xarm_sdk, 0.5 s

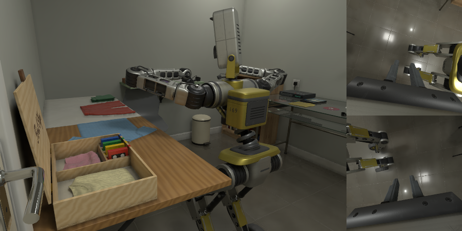R 328 -241 121, 0 24 -97, 100 0 0, 29. L 268 42 121, 0 -42 -91, -100 1 0, 29. Base. Camera -768 816 423, 83 -49 -27, -51 -86 1
right.set_servo_cartesian([328.4, -240.8, 121.4, 179.9, -14.1, 90.0])
right.set_gripper_position(226)
left.set_servo_cartesian([268.1, 41.8, 120.9, -179.9, -24.8, -90.4])
left.set_gripper_position(223)
base.move(0.0, 0.0, 0.0)

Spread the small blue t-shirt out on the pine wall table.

right.set_servo_cartesian([329.6, -241.1, 120.7, 180.1, -14.1, 90.0])
left.set_servo_cartesian([269.5, 41.7, 120.4, -180.0, -24.8, -90.3])
base.move(120.7, -0.1, -0.1)
